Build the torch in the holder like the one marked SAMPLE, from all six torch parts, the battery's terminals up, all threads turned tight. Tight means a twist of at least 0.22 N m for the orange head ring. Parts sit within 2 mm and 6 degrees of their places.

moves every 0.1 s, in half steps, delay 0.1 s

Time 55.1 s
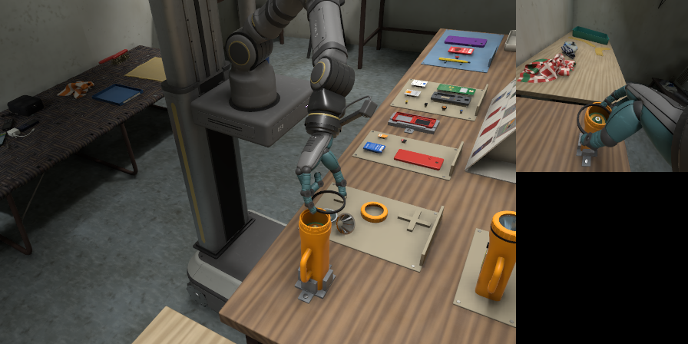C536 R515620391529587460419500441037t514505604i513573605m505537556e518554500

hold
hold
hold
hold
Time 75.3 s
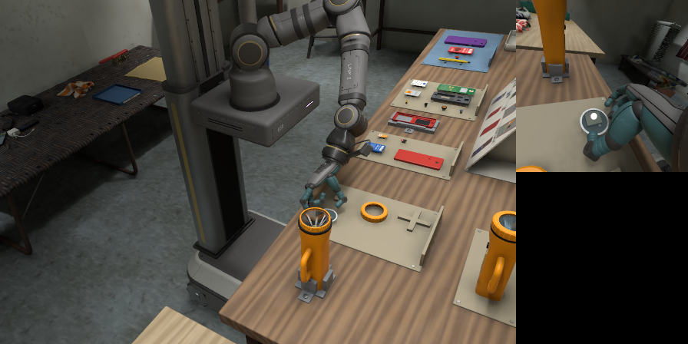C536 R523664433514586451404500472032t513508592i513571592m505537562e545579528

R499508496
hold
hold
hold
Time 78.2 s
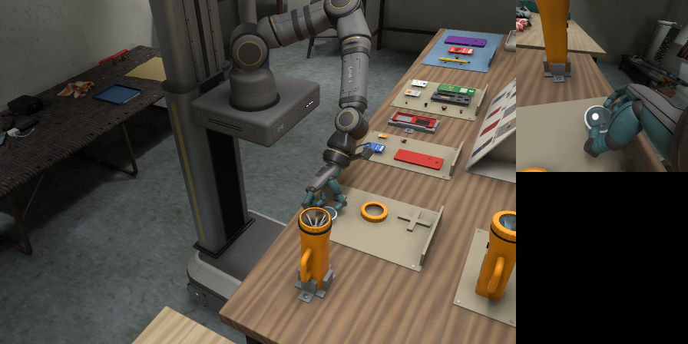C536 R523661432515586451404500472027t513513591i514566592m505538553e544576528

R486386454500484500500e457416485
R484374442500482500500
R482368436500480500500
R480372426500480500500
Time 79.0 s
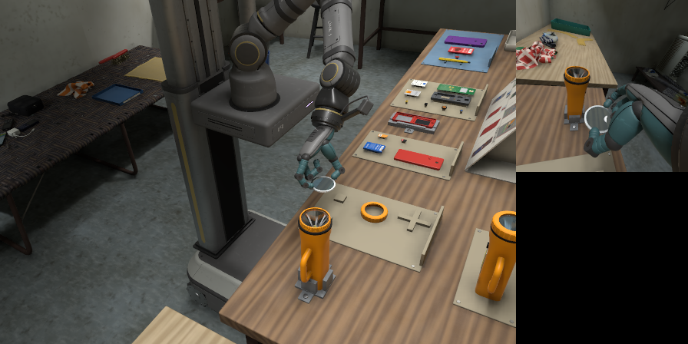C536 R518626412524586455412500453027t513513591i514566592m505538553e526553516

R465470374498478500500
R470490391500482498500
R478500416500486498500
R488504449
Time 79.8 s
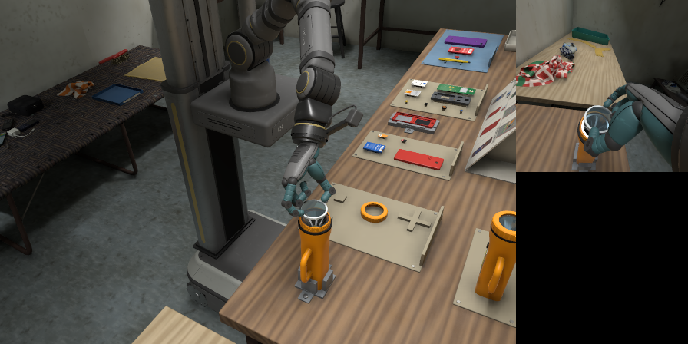C536 R512621388530586459419500441026t514513591i514566592m505538553e517555499

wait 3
R502500502
hold
hold
R500500500
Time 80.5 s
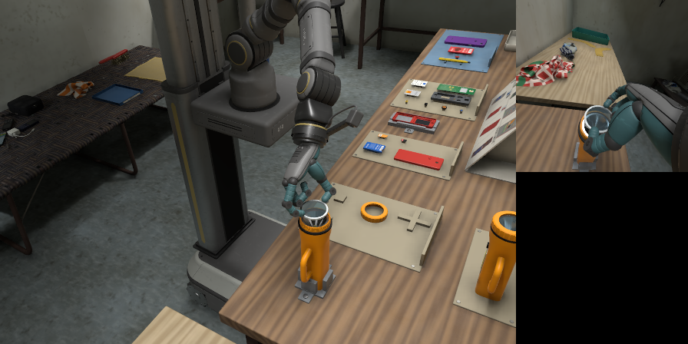C536 R513621388530586459419500441026t514513591i514566592m505538553e517555499

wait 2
R500510498498500500500
R500520498498500498500
R502526498
R502524498498500498500
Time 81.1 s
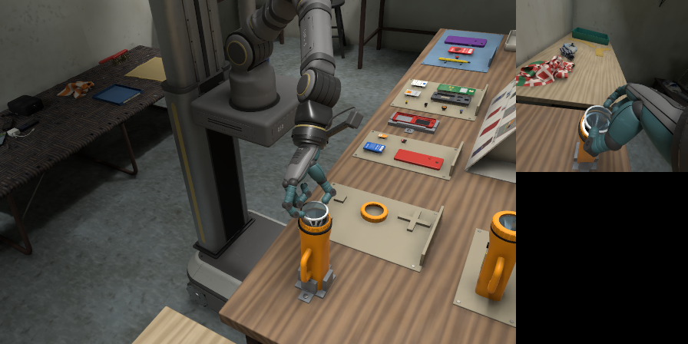C536 R513623388531585458419500441026t514513591i514566592m505538553e518556498

hold
R500508500
hold
hold
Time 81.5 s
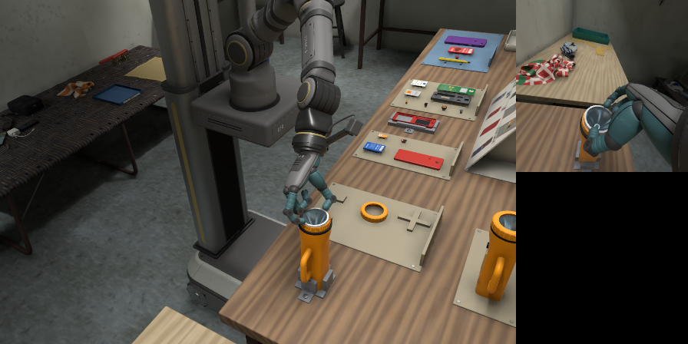C536 R513625388531585457419500441026t514513591i514566592m505538553e519557498

Rt500504500i500496499
Rt500501500i500499500
Rt500499500i500501500
Rt499499500i500502500
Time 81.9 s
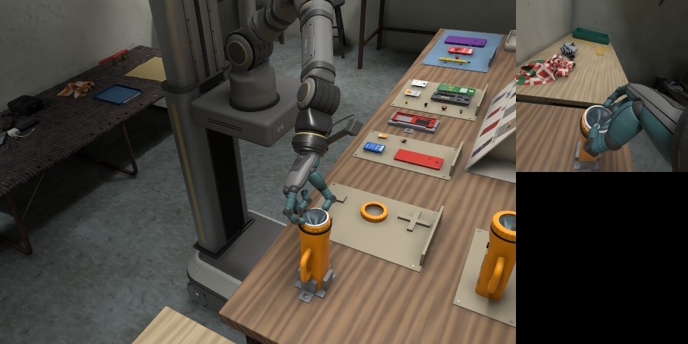C536 R513625388531585457419500441027t514513591i514566592m505538553e519557498

Rt499498500i500503500
Rt500497501i500504501
Rt500496501
hold
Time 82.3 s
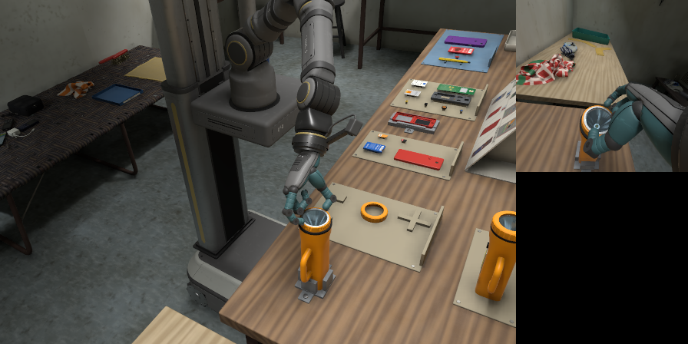C536 R513625388531585457419500441030t514511591i514570592m505538553e519557498

Rt500497501
R500490500
R500480500
R497466505
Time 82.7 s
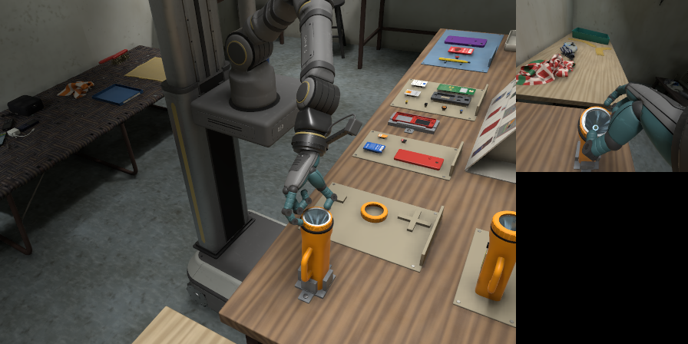C536 R513625388531585457419500441034t514508592i514571593m505538553e518556498

R495458507t499501500i499500500m500499504
R492458511m500500505
R491464509m500500505
R493474507m500500505
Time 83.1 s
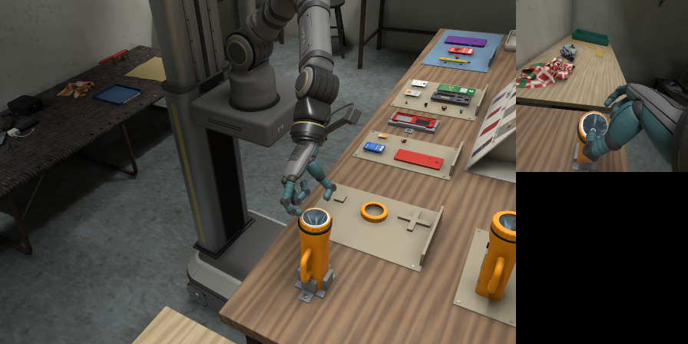C536 R512619389531585457419500441033t513508592i513571593m505537557e517553501

Rm500499504
Rm500499503
Rm500500502
R500500500
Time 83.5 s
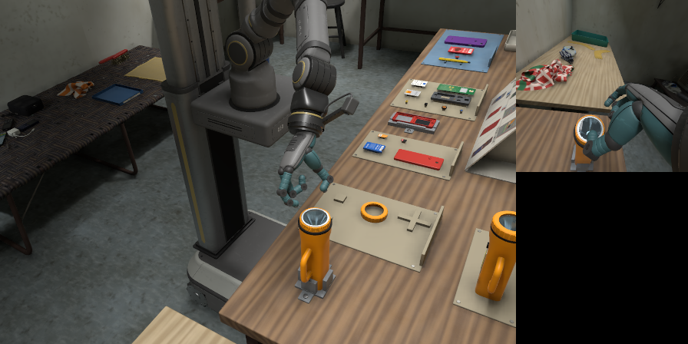C536 R511616390531585457419500441032t513509592i513570593m505537562e516552501

hold
Rt500499500i500501501m500500501
Rt500497505i501505507m499501510
Rt502490510i503512511m499510527
Rt502485511i505514510m499535539
Rt500485506i505511505m501547532
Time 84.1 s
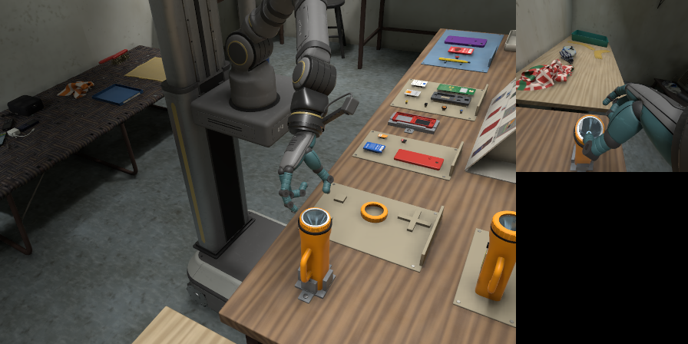C536 R511616390531585457419500441052t515499602i515583603m504546590e516552501

Ri505505501m501540516
Rt498495500i503502500m501525503
hold
hold
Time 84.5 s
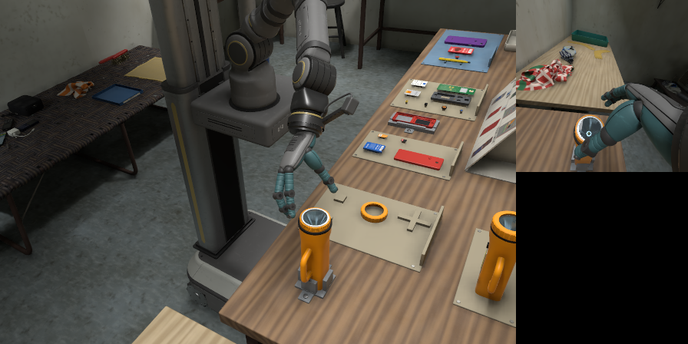C536 R511616390531585457419500441080t513489603i520589604m505588606e516552501

hold
hold
R512496514503496504500t500509501i500495501m500496500
R527494532505492507500
R548494559510484513500i500494501m500496500
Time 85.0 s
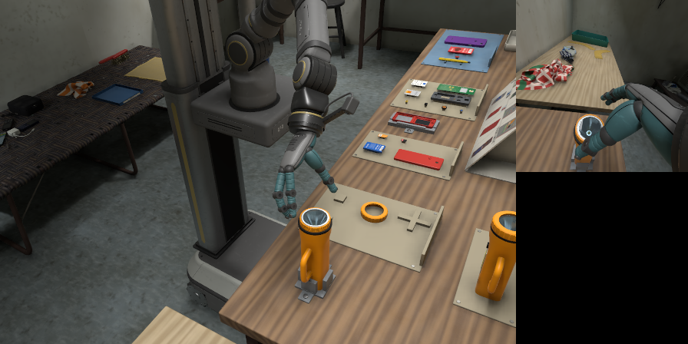C536 R512616392530586458420499440077t513496604i520585605m505586605e516551503

R565498579515478518500i500496500m500496500
R578512595518474521500i500497500m500496500
R583530600520470525500t500502501i500501500m500499500
R579552597521470527500t500500501i500499500m500498500
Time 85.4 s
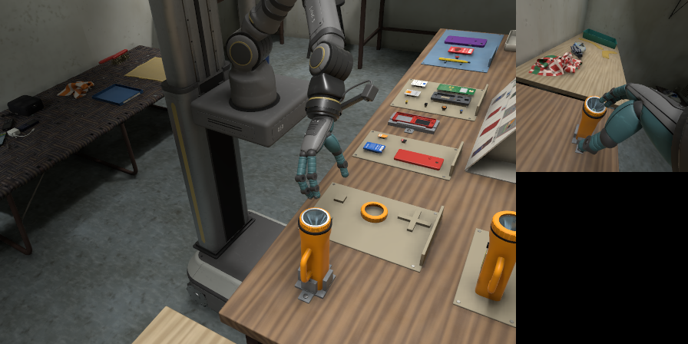C536 R523617406526592469428497430071t513498604i520581606m505582605e519548512

R576570591523468527500i500499500e520500535
R568588582520470525500t500499500e526512520
R563600575520470523500e532520511
R558608568520472523500
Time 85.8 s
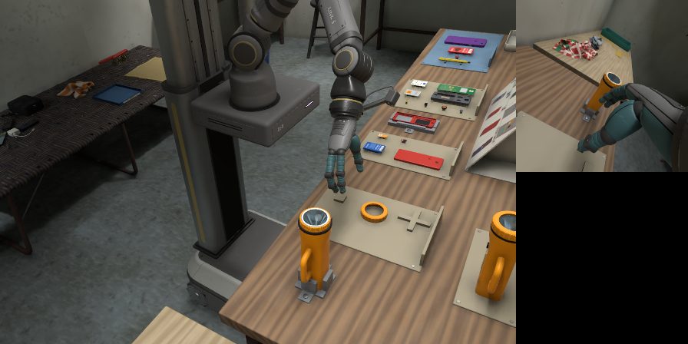C536 R534630420516597483442496419070t513498605i520580606m505581605e523549517

R555612566520472523500
R553610562518474521500
R550604559517476519500
R540586548515480516500
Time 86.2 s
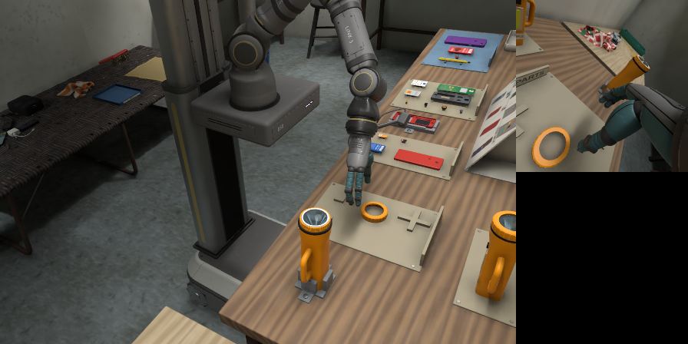C536 R543648430506600495455498411070t513498605i520580606m505581605e530555518

R530564538512484512500
R518538521
hold
R503506504
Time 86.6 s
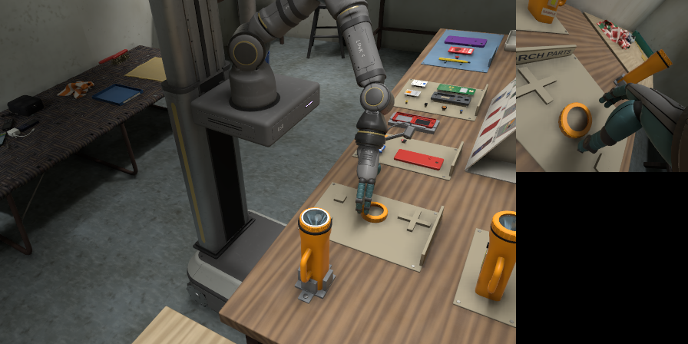C536 R547656435500600500461500408070t513498605i520580606m505581605e533559518

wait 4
R498498498
hold
hold
R507512495
R515524492
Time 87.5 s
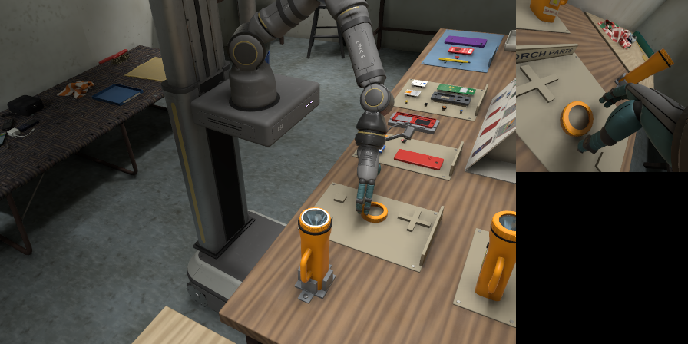C536 R547656435500600500461500408070t513498605i520580606m505581605e533559518

R520536489500498502500
R520538489
R513534492
R508526497
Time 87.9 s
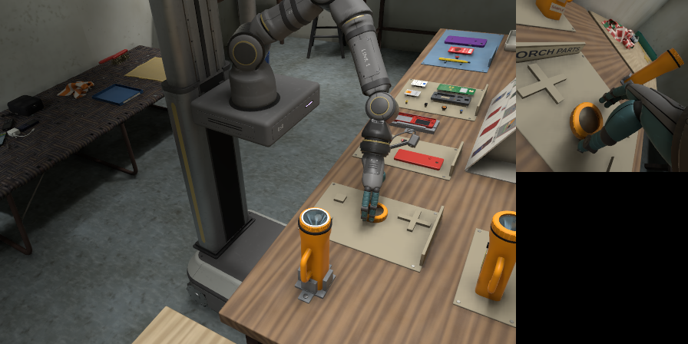C536 R550662434499600500462500408070t513498605i520580606m505581605e536565515

R504516497
hold
hold
Rt500501500i500498500m500498500
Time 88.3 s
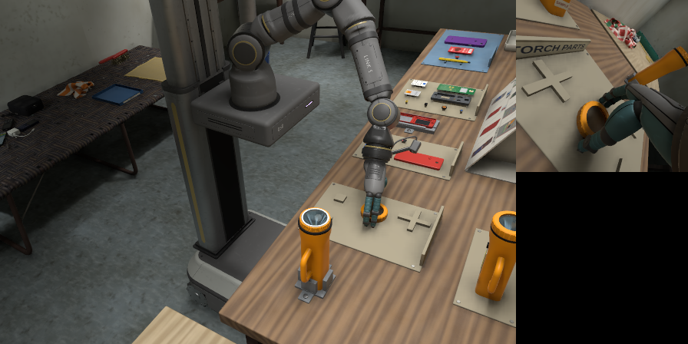C536 R550664434499600500462500407070t513498605i520580606m505581605e537566515

Rt500507500i500493500m500492500
Rt500511500i500490500m500489500
Rt500503500i500501500m501500500
Rt500504500i500499500m500498500
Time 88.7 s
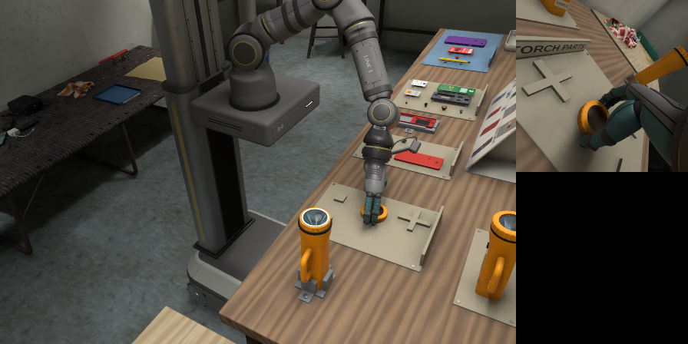C536 R550664434499600500462500407057t513504605i520574606m505574606e537566515

Rt500509500i500495500m500496499
Rt500516499i500490500m500491499
hold
Rt501516499i499491500m500492499
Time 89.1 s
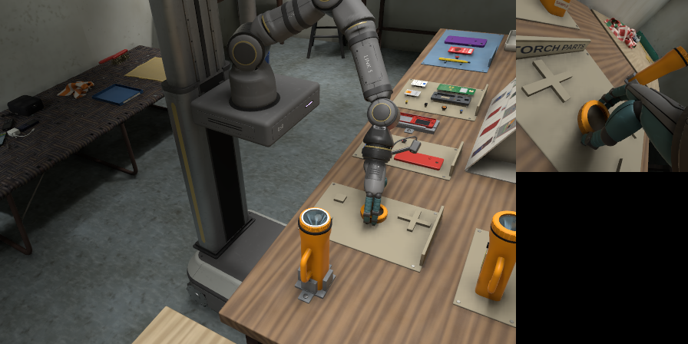C536 R550664434499600500462500407054t513507605i520573606m505573605e537566515

hold
Rm500492499
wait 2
R500488500
R498476498
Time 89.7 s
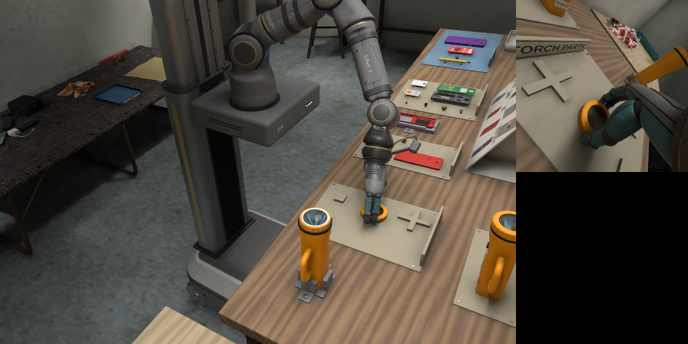C536 R550664434499600500462500407053t513507605i520573606m505572605e537566515

R492454491500496500500
R483436481500488500500
R470416462500476500500
R457402446500466500500
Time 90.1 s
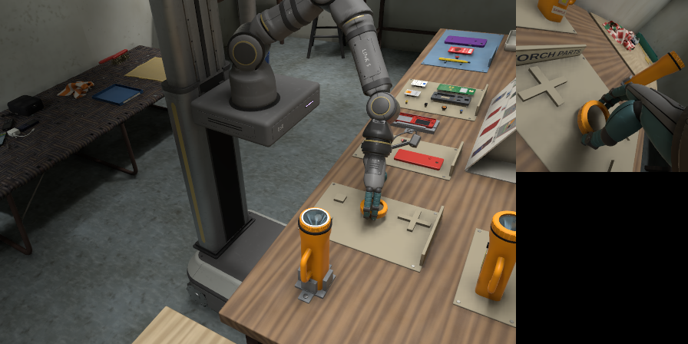C536 R549657432499600500465500406053t513507605i520573606m505572605e533560515

R447392436500460500500
R444388430500458500500
R442386428500456500500
R439388427500454498500
